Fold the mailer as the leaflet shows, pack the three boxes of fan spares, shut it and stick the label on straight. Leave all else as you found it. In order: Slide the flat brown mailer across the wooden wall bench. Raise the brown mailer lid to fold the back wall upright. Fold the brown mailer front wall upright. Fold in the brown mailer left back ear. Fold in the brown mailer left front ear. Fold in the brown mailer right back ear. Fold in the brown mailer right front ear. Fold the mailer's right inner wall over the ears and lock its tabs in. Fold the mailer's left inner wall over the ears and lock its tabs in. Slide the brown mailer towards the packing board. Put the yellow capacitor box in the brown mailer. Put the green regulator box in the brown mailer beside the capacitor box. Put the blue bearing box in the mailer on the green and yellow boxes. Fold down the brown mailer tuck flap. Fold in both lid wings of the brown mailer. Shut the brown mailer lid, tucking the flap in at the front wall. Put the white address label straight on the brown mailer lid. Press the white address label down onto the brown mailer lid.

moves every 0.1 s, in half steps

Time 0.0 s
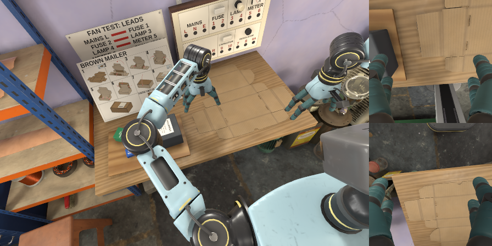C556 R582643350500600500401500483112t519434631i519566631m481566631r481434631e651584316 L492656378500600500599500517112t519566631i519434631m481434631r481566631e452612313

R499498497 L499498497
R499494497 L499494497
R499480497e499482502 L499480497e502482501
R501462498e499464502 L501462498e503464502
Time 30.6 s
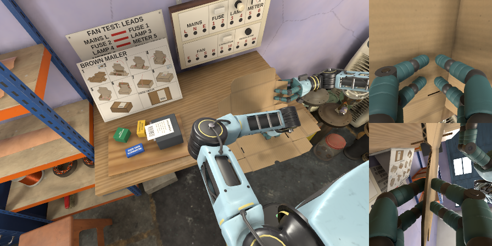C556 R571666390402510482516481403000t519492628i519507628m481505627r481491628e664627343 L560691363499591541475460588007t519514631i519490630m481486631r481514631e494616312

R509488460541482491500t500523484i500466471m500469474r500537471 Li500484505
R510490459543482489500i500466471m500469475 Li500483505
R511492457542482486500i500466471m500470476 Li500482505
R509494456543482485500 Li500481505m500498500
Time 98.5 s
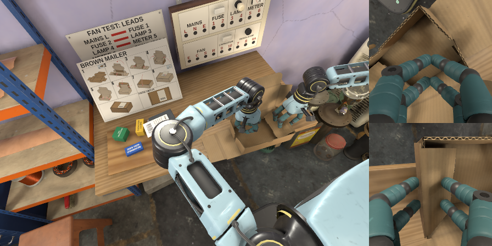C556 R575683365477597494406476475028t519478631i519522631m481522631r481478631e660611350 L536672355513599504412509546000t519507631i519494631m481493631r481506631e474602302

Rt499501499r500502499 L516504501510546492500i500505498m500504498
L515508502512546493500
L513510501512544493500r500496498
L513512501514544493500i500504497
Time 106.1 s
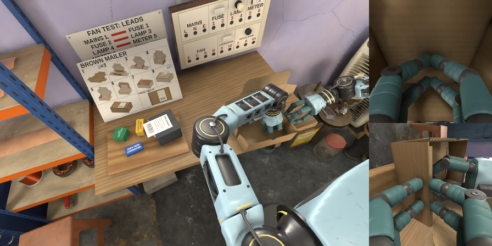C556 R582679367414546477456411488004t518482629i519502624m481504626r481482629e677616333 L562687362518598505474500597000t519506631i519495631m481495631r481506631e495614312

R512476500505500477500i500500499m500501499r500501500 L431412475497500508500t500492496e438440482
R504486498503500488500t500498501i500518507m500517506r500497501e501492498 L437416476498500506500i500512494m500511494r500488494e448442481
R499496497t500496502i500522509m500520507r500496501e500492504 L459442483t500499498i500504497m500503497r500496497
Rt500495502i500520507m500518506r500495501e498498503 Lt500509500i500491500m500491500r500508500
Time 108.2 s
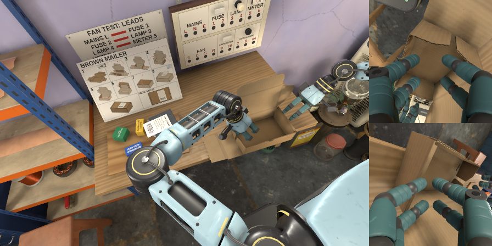C556 R579671366441578481445444438005t518488630i519510629m481511629r481490629e675612337 L531670348539592508437521574029t519523631i519477631m481477631r481523631e459609288

R481494493525466483500t500498501i500504502m500503502r500496502 L451500466489464476500
R479498492525464483500m500506503 L453504465487466475500
R478500493522464483500 L458508466486468474500
R477502492522464483500 L463512465483468475500
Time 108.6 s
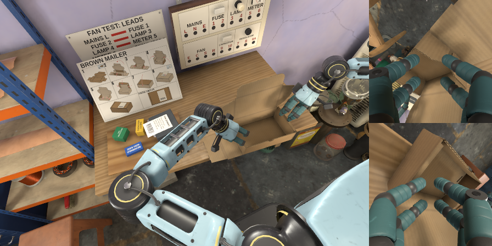C556 R576671365451586483454458422010t518486631i519512631m481513631r481487631e670612342 L524671343549586511427534560029t519523631i519477631m481477631r481523631e451612275

R478504493520462484500 L466516464481470474500
R477504492520462484500 L472520463480470473500
R477506492520462484500 L473522461478472474500
R477506492520462484500 L474522462478472474500
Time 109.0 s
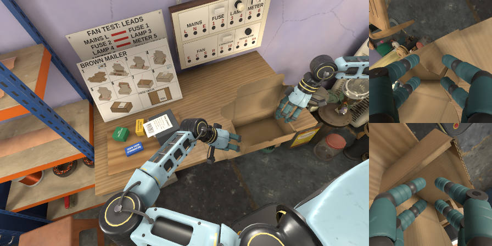C556 R572672364466593484472474408011t518486631i519513631m481514631r481487631e663612348 L518674336562578512425554538029t519523631i519477631m481477631r481523631e448615264

R478506493520460484500 L474522462477472473500
R479506492520460484500 L477522462478472472500
R479506492521460482500e451490528 L477524462478472472500
R479506492521462482500 L477524462480472473500
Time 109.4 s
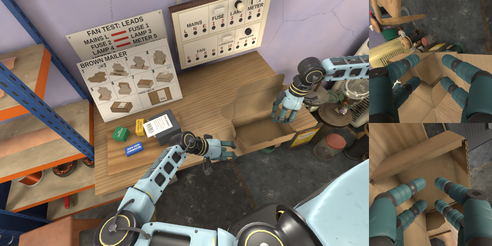C556 R568673363477596487491485402011t518486631i519513631m481514631r481487631e654611353 L514677331570570513429568520029t519523631i519477631m481477631r481523631e446617255

R478506493520462484500 L475524461480472473500
R478516493520464484500 L475524461478472474500
R477544492516466482500 L475522461478472474500
R477572492513470480500 L478522464478472474500
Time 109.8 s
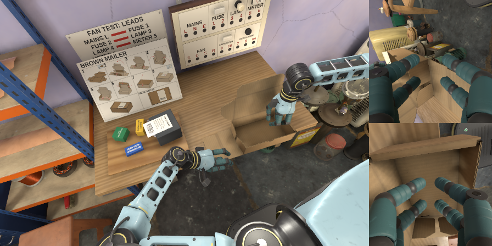C556 R564676362490599496515498401011t518486631i519513631m481514631r481486631e645611358 L510682324579558519441581496029t519523631i519477631m481477631r481523631e446618246

R481584493509478482500 L486516474486480481500
R489580495507486485500 L493508486
R495566497
R499552497
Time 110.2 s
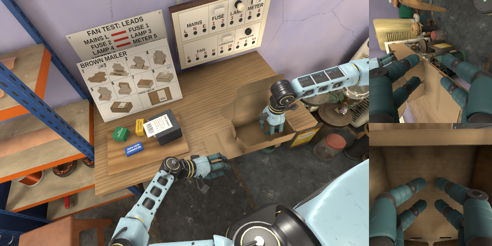C556 R561690362500600500525499403011t518486631i519513631m481514631r481486631e635616360 L507684321582553522449585486029t519523631i519477631m481477631r481523631e446618242

R501530498 L503498499
hold
R503516499
Ri500501501
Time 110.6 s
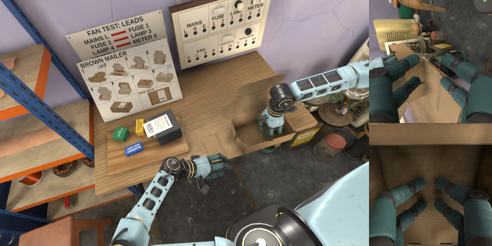C556 R561692362500600500526500403011t518486631i519513631m481513631r481486631e635617359 L508683320582553522449585487029t519523631i519477631m481477631r481523631e446619243

Rt500500501m500501501r500499501
Ri500502501
hold
Rm500501501 L503500502
hold
Rr500498501
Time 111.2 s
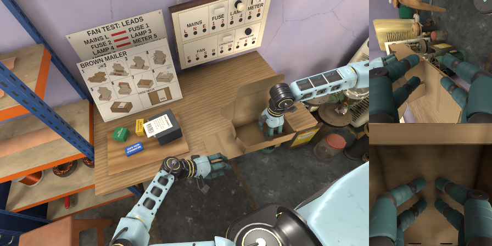C556 R561692362500600501526500403011t518487631i519514631m481514631r481487631e635617359 L508683321582553522449585487029t519523631i519477631m481477631r481523631e446619243

Rm500501501
Rt500499501
Ri500502501
Rr500497501
L501522503500500496500
Rt500498500 L498562503502500489500
L494576517503500488500
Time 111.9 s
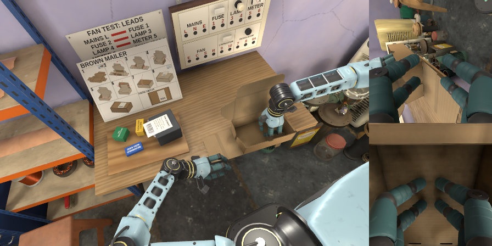C556 R561692362500600501526501403011t518487631i519514631m481514631r481487631e635617359 L508687321583551522451586487029t519523631i519477631m481477631r481523631e447621245

Rt500498501m500502502 L489558540
L489510550499500502500
Rr500497502 L496460543496500517500
Ri500503502 L509426530493500529500
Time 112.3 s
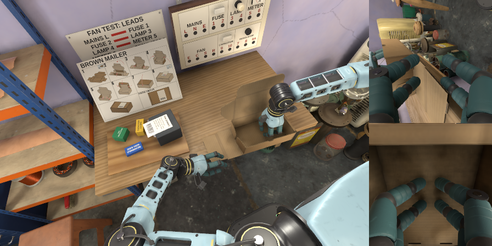C556 R561692362500600500526500403011t519486631i519513631m481513631r481486631e635617359 L506693327585548522453588487029t519523631i519477631m481477631r481523631e448625252

L524410518490500538500e486436503
L535410515489500543500e489432514
L545416515488500545500
R503518499r500496501 L553426517489500547500r500498499
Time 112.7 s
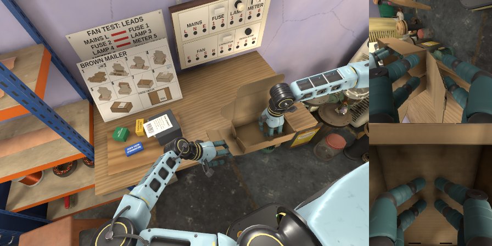C556 R561692362500600500526500403011t519486631i519513631m481513631r481486631e635617359 L511677330569570518432572482029t519523631i519477631m481477631r481525632e446614254

Ri500504501m500503501 L561434520489500547500r500497499
L567446521489500547500r500496499
L573458523487498546500
Rt500498500m500504501 L579468522487498546500r500496499
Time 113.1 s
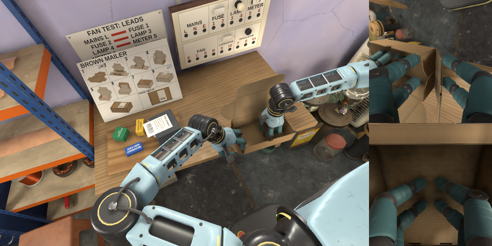C556 R561692362500600500526500403011t519486631i519513631m481513631r481486631e635617359 L521668334546588512415548478029t519523631i519477631m481477631r481525631e449605269

Rm500504502 L583474522489498547500r500496499
Rt500497501 L569480518491500540500r500496499
Ri500504502
L498498499498500503500
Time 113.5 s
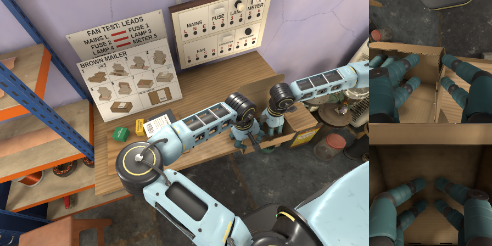C556 R561692362500600500526500403011t519486631i519513631m481513631r481486631e635617360 L533664337524597507406525475029t519523631i519477631m481477631r481523631e459597288

L454508487502500485500
Ri500505502r500496502 L423516479506500475500
L410522478508500472500r500498500
L407522478507500474500
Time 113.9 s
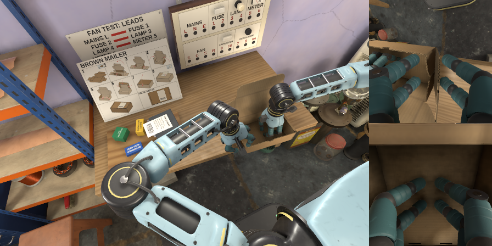C556 R561692362500600500526500403011t519486631i519513631m481513631r481486631e635617359 L522666334535593510410536476029t519523631i519477631m481477631r481521630e451601275

Rm500505502 L409520482505500477500r500499500
L410508485504500483500r500501500
Rr500495502 L409492487r500502500
L427484489
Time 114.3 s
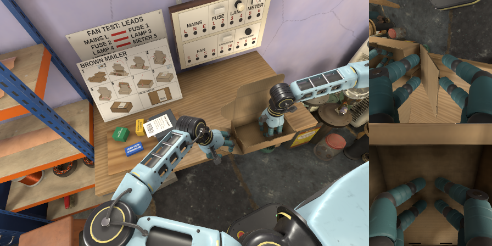C556 R561692362500600500526500403011t519486631i519513631m481513631r481486631e635617359 L507668331546588512415547477029t519523631i519477631m481477631r481521631e446606258

Ri500506502 L457488496
L484494499
Rt501497501
hold
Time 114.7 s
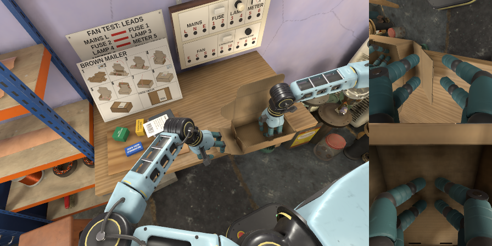C556 R561692362500600500526500403011t519486631i519514631m481514631r481486631e635617359 L501666330546588512415547477029t519523631i519477631m481477631r481523631e446606255

Rm500506502
Rt500497501 L489516502t500505500i500495500m500495500r500505500
L466544509
Ri500506502 L442568513e500510504
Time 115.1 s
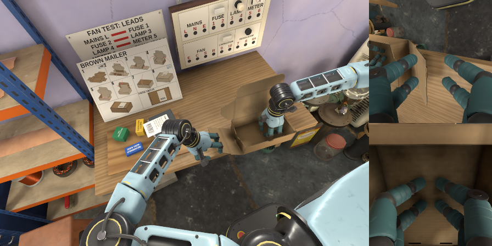C556 R561692362500600500526500403011t519486631i519514631m481514631r481486631e635617359 L497670331546588512415547477037t519527631i519474631m481473631r481526631e446607255

Rr500494502 L430580517e501516506
L429580519e502522511
Ri500507502m500506503 L434578522e504526519
L462564533e508522536
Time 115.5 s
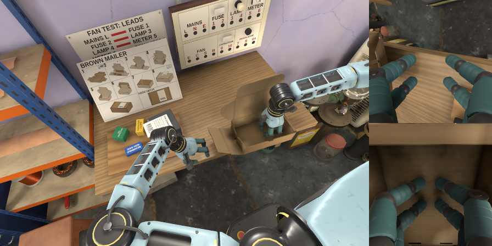C556 R561692362500600500526500403011t519486631i519514631m481514631r481486631e635617359 L485684335546588512415548477039t519528631i519472631m481472631r481527631e446610257

L505538551e512514555
L544502554501500503500t500505500i500494500m500495500r500506500e513498561
Re494502501 L564462545500500507500e511484550
Rr500494502 L573436530499500509500e510472537
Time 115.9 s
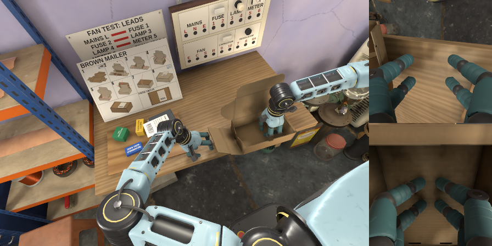C556 R561692362500600500526500403012t519486631i519514631m481513631r481486631e635617360 L492684343544589511414546477047t519532631i519468631m481469631r481532631e448611266

L576424522499500509500
Rm500507502 L581430521498500506500
L589442524
Rt499498501 L595458525t500503500i500495499m500496500r500503500
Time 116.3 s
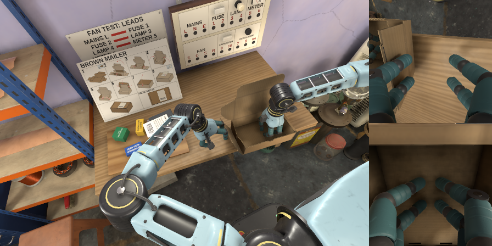C556 R561692362500600500526500403012t519486631i519514631m481513631r481486631e635616360 L506672347541591511412542477049t519533631i519467631m481468631r481533631e450606273

L595472525
L589488524t500503500i500495499
Rr500493502 L577502521i500496500
L567514517t500499500i500498500m500501500r500499500
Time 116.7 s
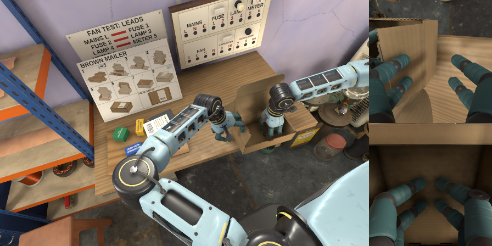C556 R561692362500600500526500403012t518486631i519514631m481514631r481486631e635616360 L521670351540591510412542477055t519536631i519464630m481465631r481536631e455604283

Rm500508503 L560526514t500499500m500501500r500499500
Rt500497502 L551534513t500498500i500502500m500503500r500497500
Ri500506503 L540540511t500494499i500508499m500508499r500491499e523512531
L529540507500498504500t500492499i500513499m500511499r500487499e522506528
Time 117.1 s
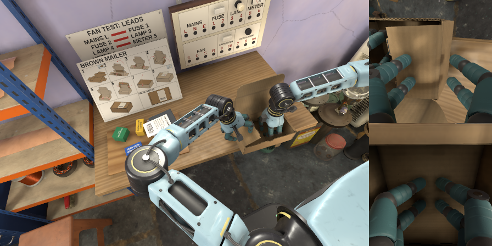C556 R561692362500600501526500403012t518486631i519515631m481514631r481485631e635616360 L529676353541591511412542477047t519532631i519468630m481470630r481531630e460606289

Rt500497501i500505502 L518536505499500509500t500490498i500514498m500512498r500486498
Ri500505502 L508530503498500515500t500492499i500511499
L504522500495500518500t500496500i500505500m500507499r500495499
Rr500496502 L502518501494500520500m500502500
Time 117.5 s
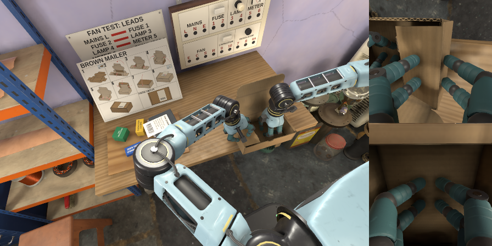C556 R561692362500600501526500403012t518486631i519514631m481514631r481484631e635616360 L530680353534593510410536476030t519524630i519478629m481478629r481523629e463606294

L502514501495500518500
L498512499495500516500i500501500
L497512498497500512500
Rr500497501 L496510500497500508500m500501500r500498500
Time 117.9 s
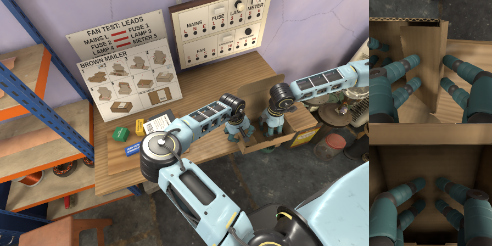C556 R561692362500600500526500403012t518486631i519515631m481514631r481485632e635616360 L530682353525597507407525475029t519524630i519478630m481479629r481522629e467604297

hold
Rm500508502
Rt500497500i500504501 L498504499499500502500
Rr500498501
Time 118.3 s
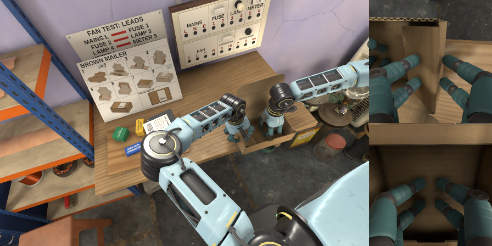C556 R561692362500600500526500403013t518485631i519515631m481514631r481485631e634616360 L530682353524597507406524475029t519524630i519478630m481479629r481521629e467604297

hold
hold
R502504497r500498501
R499488497t500501499i500498500m500499500r500503499
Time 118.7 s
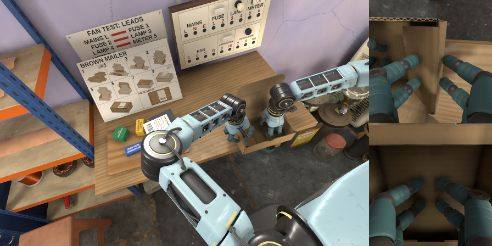C556 R561692362500600500526500403014t518484631i519515631m481514631r481485631e635616360 L530682353523597506406524475029t519524630i519478630m481479629r481521629e467604297

R489472495498500506500t500512495i500482492m500482492r500519492
R477460492496500517500t500524488i500465479m500464478r500535479
R469466490493500526500t500530481i500458466m500457465r500542466
R469482490489500536500t500498503i500503504m500501503r500498503
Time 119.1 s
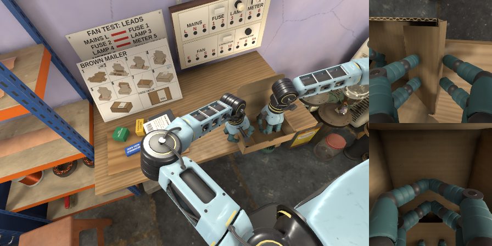C556 R557687361490599497526500403000t518494627i519503626m481505628r481496627e637615359 L530683353523597506406524475029t519524630i519478630m481479629r481521629e467604297

R470492491489500540500t500497504
R472496492488500545500
R470500491490500541500t500502501i500499502m500498501r500502501
R466504490491500532500t500504500m500497500
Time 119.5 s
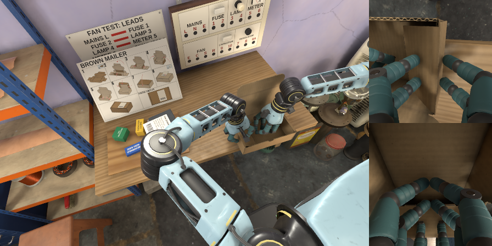C556 R551686359466594491526500403000t518491631i519506631m481507631r481493631e644618357 L530683353523597506406524475029t519524630i519478630m481479629r481521629e467604297

R460510489494500520500t500505500r500503500 L498502499
R456514486t500508497i500488494m500487494r500512495
R465514487501500503500t500509495i500485492m500484492r500515493
Rt500503498i500493497m500493497r500506497 Lt500496500i500505500m500505500r500495500
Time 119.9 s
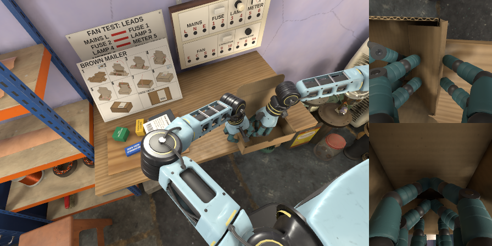C556 R545688357461591489526500403000t518494631i519505631m481506631r481494631e641621357 L529683353523597506406524475028t519523630i519479630m481479629r481522629e467604297

Rr500506498 Lt500495499i500506499m500506499r500493499
Rt500502499m500494498r500505498 Lt500494499i500507499m500507499r500492499
Ri500494498m500495498r500505498 Lt500493498i500508498m500508498r500490497
R498500499 Lt500494499m500508498
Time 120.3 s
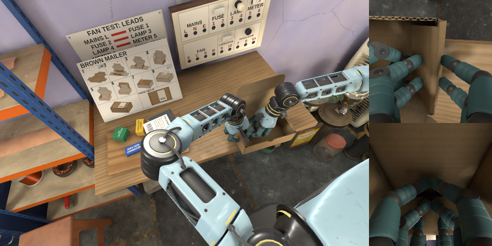C556 R544688357461591489526500403000t518493631i519505631m481506631r481494631e640621357 L529683353523597506406524475020t519520630i519483629m481483629r481519630e467604297

Ri500495498 Lt500496500i500504499m500505499r500493499
Rr500505498 Lt500499500i500501500m500502500r500497500
R499500497 L499498497502500494500t500497499i500506498m500507498r500493498
R498502496501500498500r500504498 L495498497506500480500t500495498i500508497m500510497r500491497
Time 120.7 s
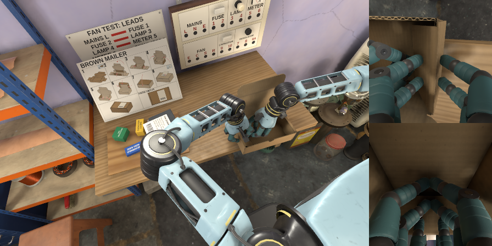C556 R544688357461591489526500403000t518493631i519505631m481506631r481494631e640621357 L530683353525597507407526475020t519519630i519483630m481483630r481518630e467604297

R495502497500500496500t500502499 L492496495510500466500t500493498i500510496m500512496r500489496
R492502497502500494500 L489496495511500457500i500509498r500489497
R492502497502502494500 L489496495513500454500i500508498m500510497
R493504496502500494500m500496498 L489496495513500454500t500497500i500506499m500507498r500493498
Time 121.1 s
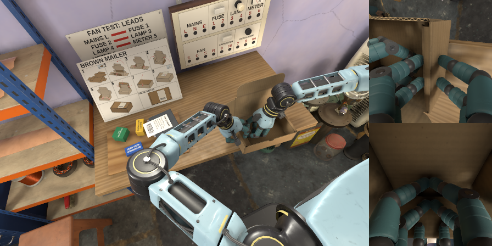C556 R543689357464593490526500403000t518492631i519505631m481506631r481493631e638621358 L528682353548587512416549478016t519516629i519485630m481485630r481516629e459610289

R493504496502500494500i500496498 L490496496513500454500t500499500i500503499m500504499r500496499
R493502496 L490496496513500454500t500501501i500501500m500502499r500499500
R492502495503500495500r500504498 L490496496513500454500m500501499
R492502495502500494500m500496498 L490498496513500454500t500499500i500501500m500501500r500499500
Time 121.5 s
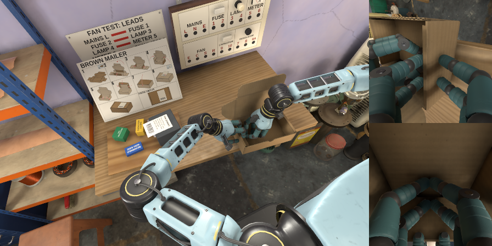C556 R542689357466594491526500403000t518492631i519505631m481506631r481493631e635621359 L527681353567572517430569481018t519518630i519484630m481484630r481517630e454619279

R492504495502500494500 L490500496513500454500t500500499i500498500m500499500r500501500
R490504496502500494500 L490502496513500454500t500502499i500497500m500498500r500502500
R489502495503500492500m500496498 L492502495512498455500r500501499
R489502495503500492500t500502499 L493504496512500455500
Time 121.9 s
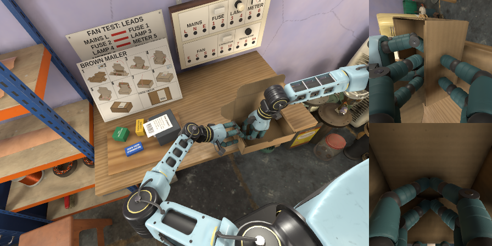C556 R540690356471595492526500403000t518492631i519505631m481506631r481493631e631621359 L526681352585547522455588488023t519521630i519481630m481482630r481520630e454629272

R487502494503500492500 L496504495511500460500m500499500
R484504495504500490500r500503498 L499502497509500470500t500499500
R480504494504500490500 L503500499506498483500
R477506492503500492500i500497498m500496498 L509498501
